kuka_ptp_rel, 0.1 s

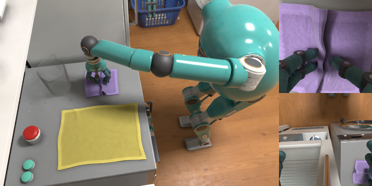R joints 155 81 -86 111 129 -104 -24, 391 -200 1101, 0 0 -100, 0 100 0, 126, tips 0 -75 146, 12 74 147, -12 74 147. L joints 129 23 -101 34 -63 86 36, 659 24 868, -2 0 -100, 100 1 -2, 22, tips 0 18 145, 12 -20 146, -12 -22 146. Torso joints 363. Camera 561 699 1725, -8 -56 -83, -99 15 -1

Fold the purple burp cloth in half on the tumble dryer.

L: PTP_REL {A1 -0.15, A2 -0.35, A3 0.02, A4 -0.89, A5 -0.01, A6 0.17, A7 -0.49}
L: GRIP(15.6)
L: SET_thumb({thumb_x 0.0, thumb_y -0.9, thumb_z 0.4})
L: SET_index({index_x 0.0, index_y 1.2, index_z 0.5})
L: SET_middle({middle_x 0.0, middle_y 1.1, middle_z 0.5})
